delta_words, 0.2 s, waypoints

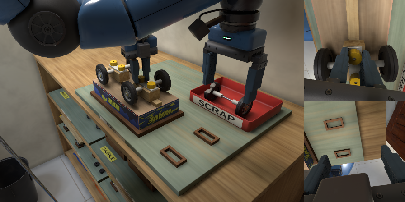R 153 232 434, 0 100 0, 60 0 -80, 94. L -43 304 645, 0 100 0, 92 0 40, 24. Base. Camera 1248, -2 52 86, 100 3 0

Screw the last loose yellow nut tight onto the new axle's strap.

R right 0 L right 0 cw 9 open 12 B500500500
